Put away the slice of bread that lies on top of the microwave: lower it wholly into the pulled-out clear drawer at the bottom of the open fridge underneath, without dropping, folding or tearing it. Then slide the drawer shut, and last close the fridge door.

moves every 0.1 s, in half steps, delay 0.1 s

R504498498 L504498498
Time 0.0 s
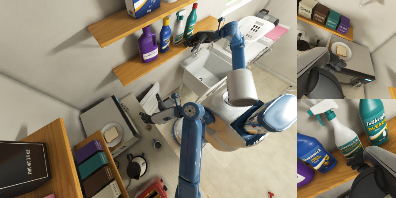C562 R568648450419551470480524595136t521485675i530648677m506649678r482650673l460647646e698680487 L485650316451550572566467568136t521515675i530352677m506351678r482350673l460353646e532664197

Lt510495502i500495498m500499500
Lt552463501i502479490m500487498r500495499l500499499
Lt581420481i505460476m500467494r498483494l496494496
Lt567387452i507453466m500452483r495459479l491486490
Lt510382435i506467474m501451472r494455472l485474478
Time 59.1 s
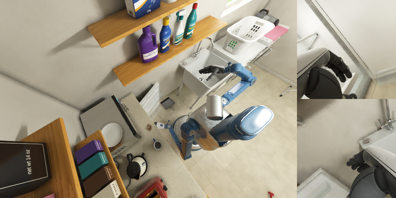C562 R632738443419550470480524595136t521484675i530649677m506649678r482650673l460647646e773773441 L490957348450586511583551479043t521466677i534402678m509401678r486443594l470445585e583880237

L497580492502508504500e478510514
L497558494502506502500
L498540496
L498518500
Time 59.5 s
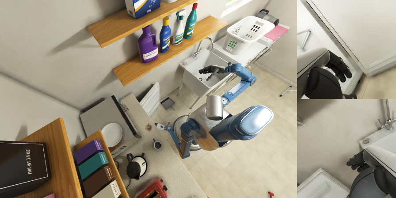C562 R632738443419550470480524595136t521484675i530649677m506649678r482650673l460647646e773773441 L489974348447583515579555473043t521466677i534402678m509401678r486443594l470445585e579882240

L500506500
hold
hold
L481498488
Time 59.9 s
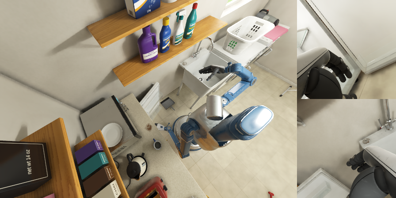C562 R632738443419550470480524595136t521484675i530649677m506649678r482650673l460647646e773773441 L489976348448584516579555473043t521466677i534402678m509401678r486443594l470445585e578883240

L463498474500500502500
L452498465500494504500
L450498464501486506500
L446498464503482506500
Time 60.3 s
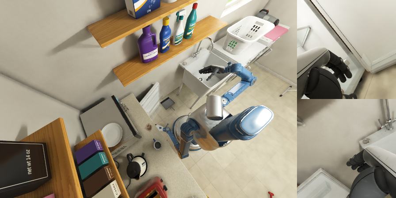C562 R632738443419550470480524595136t521484675i530649677m506649678r482650673l460647646e773773441 L482976343446583514579556474043t521466677i534402678m510403677r486443594l470445585e576882239

L446500462503480506500m499498501
L446500462503480508500
L448500464503480508500m498497501
L446498464503480508500
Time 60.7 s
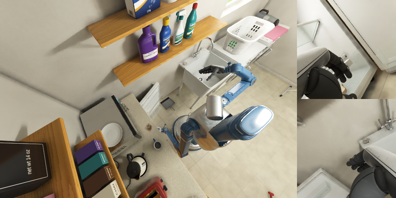C562 R632738443419550470480524595136t521484675i530649677m506649678r482650673l460647646e773773441 L471976335440579509578561486042t521466677i534402678m510403678r486443594l470445585e575884242

L448500462503478508500
L452500465503478508500m499497501
L455500469503478506500m499496501
L459500471503478506500
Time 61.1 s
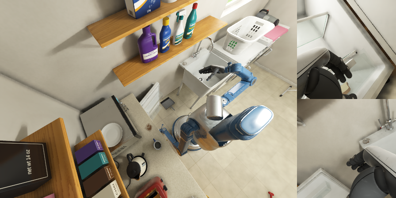C562 R632738443419550470480524595136t521484675i530649677m506649678r482650673l460647646e773773441 L460976328435576502576565498043t521466677i534402678m508402678r486443594l470445585e574886247

L460500476503480506500
L470500479501484506500m500496501
L477500485502488504500
L489500491502492502500
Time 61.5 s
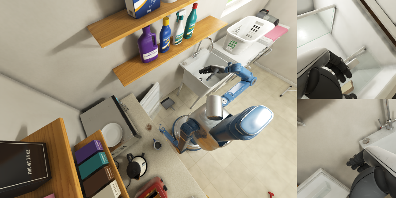C562 R632738443419550470480524595136t521484675i530649677m506649678r482650673l460647646e773773441 L453976323431573495572569508043t521466677i534402678m509401678r486443594l470445585e572889254

Lm500497500
hold
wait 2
L496498498500500500500
L494498497
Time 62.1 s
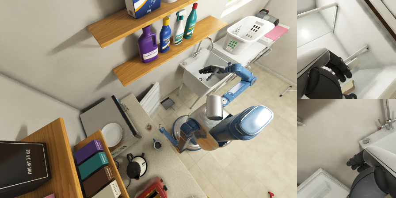C562 R632738443419550470480524595136t521484675i530649677m506649678r482650673l460647646e773773441 L452976322431572493571569510043t521466677i534402678m509401678r486443594l470445585e572890255

L490498495
L490498495m500497501
L490498495
L492498495
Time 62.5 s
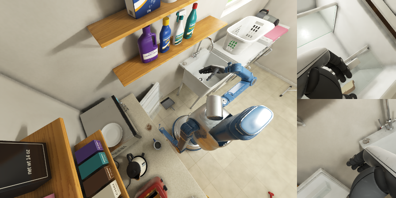C562 R632738443419550470480524595136t521484675i530649677m506649678r482650673l460647646e773773441 L451976321431572493571569510043t521466677i534402678m509401678r486443594l470445585e571890255

L492498495
L492500495
L490500495
L490498495
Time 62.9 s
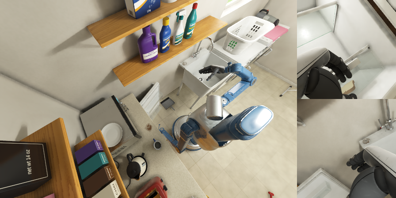C562 R632738443419550470480524595136t521484675i530649677m506649678r482650673l460647646e773773441 L450976320431572493571570510043t521466677i534402678m509402678r486443594l470445585e571890255

L492498497m499497501
L492498497
L490498495
L490500495
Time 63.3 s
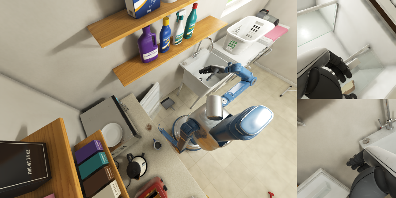C562 R632738443419550470480524595136t521484675i530649677m506649678r482650673l460647646e773773441 L448976320431572493571570510043t521466677i534402678m509402678r486443594l470445585e570890255

L491500493
L500500500500500500500m500495502
Lm500494502
L500500500502500498500m500494502
